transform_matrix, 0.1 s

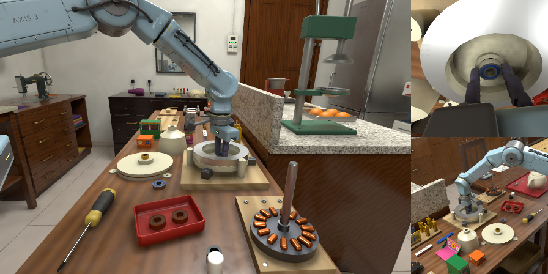R 716 -65 61, 0 0 -100, -11 -99 0, 33. Base. Camera 323 -576 312, 53 79 -31, 84 -55 2
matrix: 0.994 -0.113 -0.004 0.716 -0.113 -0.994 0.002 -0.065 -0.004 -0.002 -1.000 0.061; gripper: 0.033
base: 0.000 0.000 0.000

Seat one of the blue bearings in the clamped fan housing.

matrix: 0.994 -0.112 -0.003 0.716 -0.112 -0.994 0.002 -0.065 -0.003 -0.001 -1.000 0.054; gripper: 0.001
